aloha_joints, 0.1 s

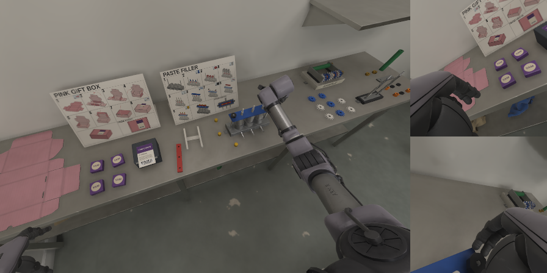R joints 27 39 71 5 -80 54, 520 -664 145, -1 0 -100, 39 -92 -1, 38, tips 15 21 124, 23 73 125, 5 73 125, -11 40 65, -27 38 58. L joints 2 39 134 32 -92 26, 443 359 216, 0 0 -100, -100 0 0, 96, tips 15 12 123, 26 -105 124, 5 -106 125, -16 -106 122, -40 -102 103. Torso joints 526. Base. Head -34 58. Camera 217 -38 775, 44 -30 -85, -56 -83 0
[0.041, 0.687, 2.347, 0.550, -1.610, 0.461, 1.00, 0.015, 0.012, 0.123, 0.026, -0.105, 0.124, 0.005, -0.106, 0.125, -0.016, -0.106, 0.122, -0.040, -0.102, 0.103, 0.465, 0.686, 1.236, 0.096, -1.391, 0.946, 0.39, 0.015, 0.021, 0.124, 0.023, 0.073, 0.125, 0.005, 0.073, 0.125, -0.011, 0.040, 0.065, -0.027, 0.038, 0.058, 0.526, 0.000, 0.000, 0.000, -0.592, 1.010]

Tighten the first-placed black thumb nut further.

[0.042, 0.684, 2.346, 0.547, -1.612, 0.459, 1.00, 0.015, 0.012, 0.123, 0.026, -0.105, 0.124, 0.005, -0.106, 0.125, -0.016, -0.106, 0.122, -0.040, -0.102, 0.103, 0.337, 0.826, 1.338, 0.445, -1.194, 0.577, 0.39, 0.014, 0.020, 0.124, 0.023, 0.072, 0.125, 0.005, 0.073, 0.125, -0.011, 0.040, 0.066, -0.027, 0.038, 0.060, 0.526, 0.000, 0.000, 0.000, -0.592, 1.010]
